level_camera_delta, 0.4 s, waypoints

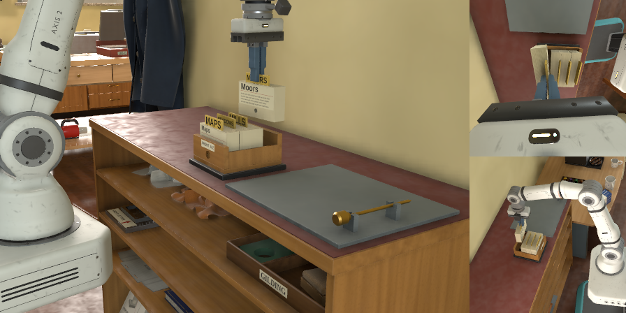R 50 148 1198, 1 100 0, -78 1 -62, 3. Base. Camera 354, 0 27 96, 100 0 0

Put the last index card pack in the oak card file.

R485500518501515501497
